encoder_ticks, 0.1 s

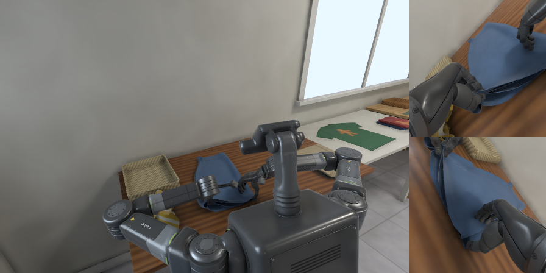R joints 104 55 -91 131 60 -60 48, 465 -114 17, 5 3 -100, 81 58 6, 54, tips 14 6 124, 21 75 125, 4 75 125, -13 76 122, -27 82 111. L joints 98 43 -78 138 45 -91 79, 459 89 57, 17 -4 -98, -96 20 -18, 0, tips 17 -32 123, 21 -44 123, 5 -43 123, -13 -47 122, -28 -49 109. Torso joints 130. Base. Camera -243 322 701, 86 -28 -41, -33 -94 -5
3230,2676,1016,3538,2728,1366,2599,54,14,6,124,21,75,125,4,75,125,-13,76,122,-27,82,111,3161,2535,1156,3619,2563,1016,2951,0,17,-32,123,21,-44,123,5,-43,123,-13,-47,122,-28,-49,109,130,0,0,2048

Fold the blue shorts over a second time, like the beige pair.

3215,2678,1014,3536,2702,1383,2607,39,15,8,124,21,70,125,4,70,125,-13,71,122,-28,90,109,3162,2535,1157,3619,2565,1015,2950,0,20,-69,104,17,-25,111,5,-35,118,-13,-47,122,-28,-50,109,129,0,0,2048
